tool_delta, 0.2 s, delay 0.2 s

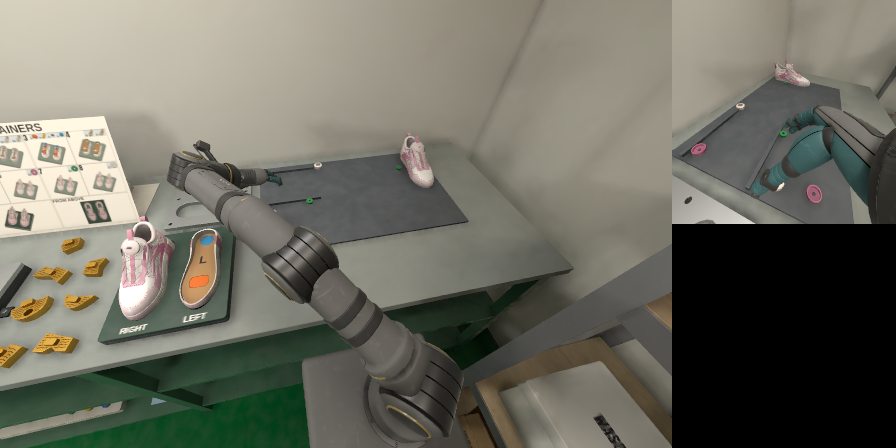R -208 433 543, -12 79 60, 98 1 19, 81, tips 13 -9 104, 18 87 105, 3 88 105. Base. Head -12 48. Camera 1390, 0 74 67, 100 0 0

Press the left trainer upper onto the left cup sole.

R559605544499502500500t500501501i500501500m500500500 B500500500
